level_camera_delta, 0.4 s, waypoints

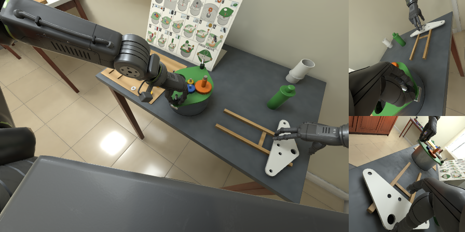R 381 438 145, 0 100 0, -84 0 54, 81, tips 12 -11 103, 20 90 104, 6 89 105, -8 34 55, -18 33 50. L 6 376 275, -1 100 1, -97 -1 -26, 11, tips 12 -28 104, 20 -50 105, 5 -52 105, -8 -36 47, -18 -35 42. Base. Head 10 60. Camera 487, 0 87 50, 100 0 0

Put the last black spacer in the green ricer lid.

R500517498500501500500t501499500i500501500m500499500r500500500l500500499 L500500500500500500489t501500500i500500501m500501500r500501501l500500500 B500500500
